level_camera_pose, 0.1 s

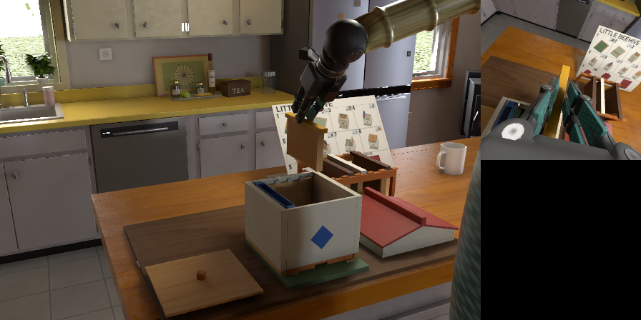R 150 232 1118, -26 73 63, 92 0 39, 18. Base. Camera 567, 0 30 95, 100 1 0
R538558529474573563592500539018 B500500500

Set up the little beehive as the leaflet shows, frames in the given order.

R532557517474574562592500539013
